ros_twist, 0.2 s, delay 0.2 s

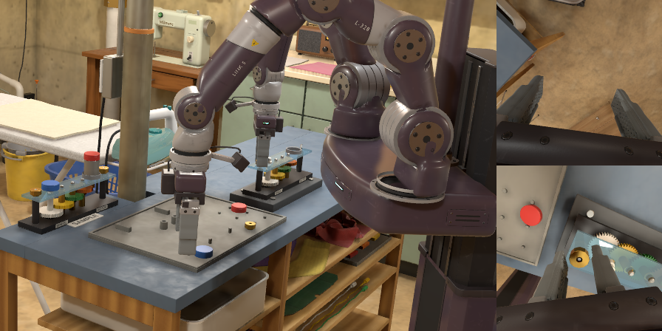R 208 -487 120, -1 2 -100, -8 -100 -1, 35. L 445 193 180, 0 0 -100, 0 100 0, 94. Base. Camera 551 1513 712, -15 -95 -29, -99 13 8

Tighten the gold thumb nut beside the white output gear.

right_twist: {linear: {x: 0.000, y: 0.001, z: -0.002}, angular: {x: 0.00, y: -0.01, z: 2.02}}
right_gripper: {position: 0.035}
left_twist: {linear: {x: 0.000, y: 0.000, z: 0.000}, angular: {x: 0.00, y: 0.00, z: 0.00}}
left_gripper: {position: 0.094}
cmd_vel: {linear: {x: 0.000, y: 0.000}, angular: {z: 0.00}}
